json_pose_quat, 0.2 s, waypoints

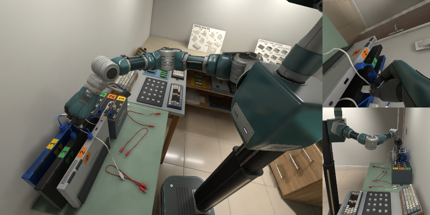R 658 -46 254, 43 -8 -90, 19 98 0, 0, tips 14 40 126, 18 52 126, 6 45 64, -10 43 58, -22 41 53. Base. Camera 440 329 716, -14 -72 -68, -99 4 16
{"arm": {"position": [0.658, -0.046, 0.254], "rotation": [0.223, 0.093, 0.970, -0.022], "gripper": 0.000, "thumb": [0.014, 0.040, 0.126], "index": [0.018, 0.052, 0.126], "middle": [0.006, 0.045, 0.064], "ring": [-0.010, 0.043, 0.058], "little": [-0.022, 0.041, 0.053]}, "base": [0.000, 0.000, 0.000]}

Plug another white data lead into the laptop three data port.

{"arm": {"position": [0.650, -0.044, 0.272], "rotation": [0.224, 0.092, 0.970, -0.022], "gripper": 0.010, "thumb": [0.015, 0.029, 0.124], "index": [0.016, 0.065, 0.125], "middle": [0.006, 0.045, 0.072], "ring": [-0.010, 0.040, 0.062], "little": [-0.022, 0.039, 0.056]}}
